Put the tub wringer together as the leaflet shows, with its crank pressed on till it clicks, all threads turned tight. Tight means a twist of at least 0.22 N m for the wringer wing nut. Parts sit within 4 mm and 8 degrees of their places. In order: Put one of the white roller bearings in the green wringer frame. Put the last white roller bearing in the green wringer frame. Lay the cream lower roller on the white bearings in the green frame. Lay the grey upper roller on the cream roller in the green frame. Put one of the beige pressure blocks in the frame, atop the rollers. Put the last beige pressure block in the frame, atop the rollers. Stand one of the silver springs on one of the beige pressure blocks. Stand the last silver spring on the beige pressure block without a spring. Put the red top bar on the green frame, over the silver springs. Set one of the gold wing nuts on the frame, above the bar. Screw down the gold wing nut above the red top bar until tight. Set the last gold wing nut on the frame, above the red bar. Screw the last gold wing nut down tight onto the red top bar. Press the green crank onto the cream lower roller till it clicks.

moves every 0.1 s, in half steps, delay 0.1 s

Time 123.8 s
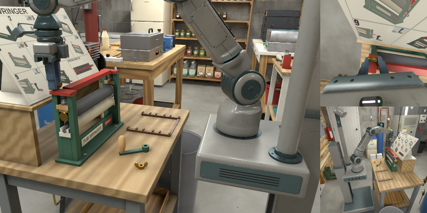C519 R427555434501600501520499598026e512483448

R498500502500606500500
R500500502500604500500
R500500502500604500500
R500500502500604500500
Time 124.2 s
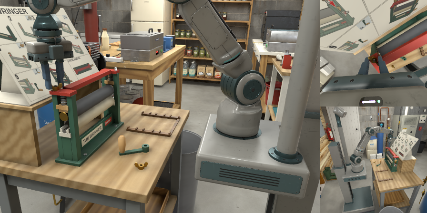C519 R427555435500600500575499567026e513483445

R500500502500600500500e504504472
R500500500500576500500
R500500500502548500500
R500500500500532500500
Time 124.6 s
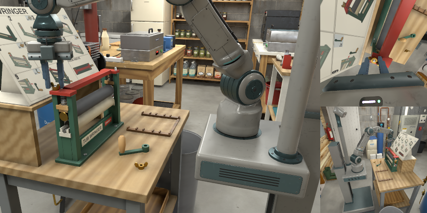C519 R426555435500600500599499512026e513483440

R500500500500530500500
R500500500500530500500
R500500500500528500500
R500500500500522500500
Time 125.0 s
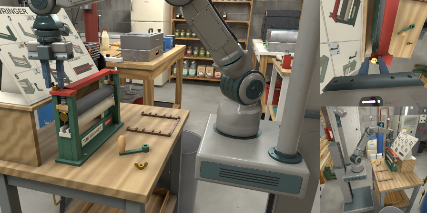C519 R427555435501600500599499489026e513484439

R500500500500496500500
hold
hold
hold
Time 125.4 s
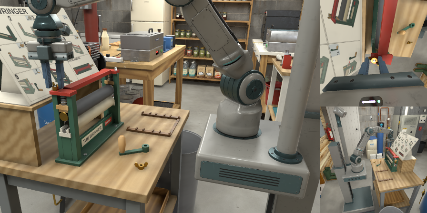C519 R427555435501600500600499491026e513484439

hold
R500472500500500500532
R506444498
R533436492500496500500
R569452481500494500500
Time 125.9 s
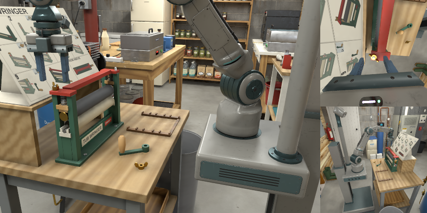C519 R429547434501600500600499491058e516481439

R602490469500490500500
R622526463500488500500
R630548463500488500500
R630552467500488500500
